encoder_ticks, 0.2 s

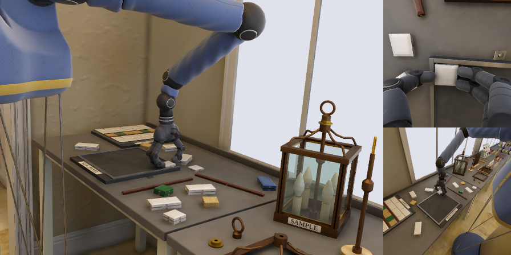R joints 83 41 -122 113 -57 -23 -4, 606 -235 24, 7 -2 -100, -94 33 -8, 42, tips 0 -35 159, 15 29 160, -15 29 160. Torso joints 861. Base. Camera -726 -1179 553, 83 52 -22, 54 -84 6
2987,2519,664,3329,1399,1784,2006,42,0,-35,159,15,29,160,-15,29,160,861,0,0,2048

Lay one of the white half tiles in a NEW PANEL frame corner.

2987,2519,664,3329,1399,1784,2006,27,0,-28,157,15,23,158,-15,23,158,861,0,0,2048
